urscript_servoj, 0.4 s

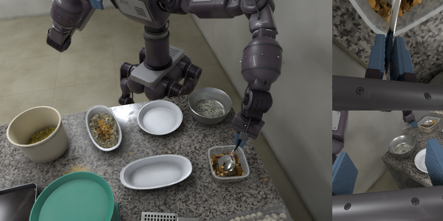R joints 79 21 -21 135 -113 62 24, 456 98 1209, -1 100 -7, 99 0 -16, 94. L joints 51 109 -66 77 -49 43 -34, 555 736 865, 28 -2 -96, -8 -100 0, 11. Torso joints 138. Camera 1116 798 1594, -55 -38 -74, -55 84 -2
servoj([1.3808, 0.3679, -0.3713, 2.3603, -1.9651, 1.0861, 0.4161]) # right
rq_move(0) # right
servoj([0.8841, 1.9019, -1.1583, 1.3450, -0.8495, 0.7462, -0.5876]) # left
rq_move(224) # left
set_torso([0.138])

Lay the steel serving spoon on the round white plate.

servoj([0.8480, 1.9889, -1.2210, 1.4216, -0.5598, 0.5884, -0.8175]) # left
rq_move(255) # left
